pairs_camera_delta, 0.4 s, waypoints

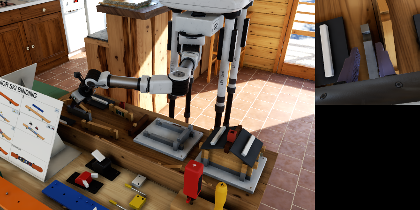R -395 -5 1357, -54 48 69, 53 -44 72, 27. Base. Camera 750, 0 -86 -52

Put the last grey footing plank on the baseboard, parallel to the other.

position x=+0 y=+30 z=+19 rotation rx=-0.3 ry=+0.2 rz=+0.1
